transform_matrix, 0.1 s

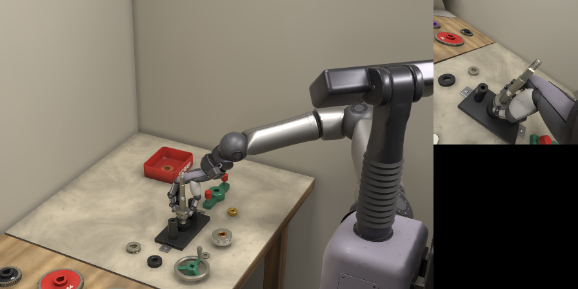R 540 -177 915, 0 37 -93, 100 0 0, 27, tips 12 20 104, 17 59 105, 4 60 105, -10 54 102. Base. Camera -151 1012 1848, 40 -78 -48, -89 -46 1
matrix: -0.004 1.000 -0.004 0.540 0.930 0.005 0.367 -0.177 0.367 -0.002 -0.930 0.915; gripper: 0.027; thumb: 0.012 0.020 0.104; index: 0.017 0.059 0.105; middle: 0.004 0.060 0.105; ring: -0.010 0.054 0.102
base: 0.000 0.000 0.000

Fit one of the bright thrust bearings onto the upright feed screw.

matrix: -0.003 1.000 -0.004 0.540 0.930 0.005 0.368 -0.178 0.368 -0.003 -0.930 0.914; gripper: 0.014; thumb: 0.012 0.019 0.104; index: 0.017 0.060 0.105; middle: 0.004 0.061 0.105; ring: -0.010 0.055 0.102
